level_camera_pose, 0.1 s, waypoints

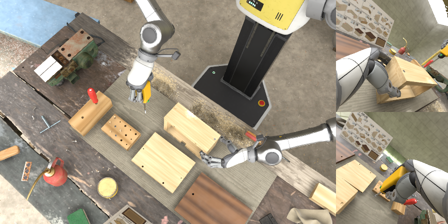R -73 952 486, 0 100 -3, -54 -2 -84, 35, tips 14 25 134, 27 76 135, 7 77 135, -11 46 61. L 193 1145 349, -73 33 61, 64 0 77, 83, tips 10 1 134, 26 -98 136, 7 -99 136, -11 -99 131. Base. Camera 2055, 2 92 40, 100 -2 0
R482738372500600497446498416035t500500500i500500500m500500500r500500500 L548786337427533561564500577083t500500500i500500500m500500500r500500500 B500500500

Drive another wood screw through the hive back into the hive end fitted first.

R505728373501600498446499416020t500543482i496476492m498478491 L548786337427533560564499577069t497451494i497527498m499516499r501508500 B500501500
